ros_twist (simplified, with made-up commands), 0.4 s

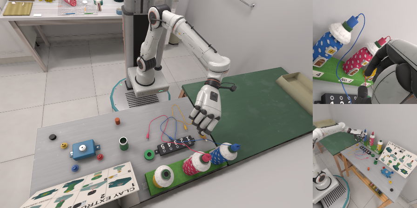R 696 29 146, 24 -37 -90, 80 -44 40, 13, tips 25 42 154, 25 92 156, 8 62 105, -14 58 93, -30 55 84. Base. Camera 860 -307 698, -50 30 -81, 34 93 13

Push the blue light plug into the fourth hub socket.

twist: {linear: {x: -0.044, y: -0.052, z: -0.057}, angular: {x: 0.48, y: -0.28, z: -0.44}}
gripper: {position: 0.014}
thumb: {thumb_x: 0.000, thumb_y: 0.000, thumb_z: 0.000}
index: {index_x: 0.000, index_y: 0.000, index_z: 0.000}
middle: {middle_x: 0.000, middle_y: 0.000, middle_z: 0.000}
ring: {ring_x: 0.000, ring_y: 0.000, ring_z: 0.000}
little: {little_x: 0.000, little_y: 0.000, little_z: 0.000}
cmd_vel: {linear: {x: 0.000, y: 0.000}, angular: {z: 0.000}}
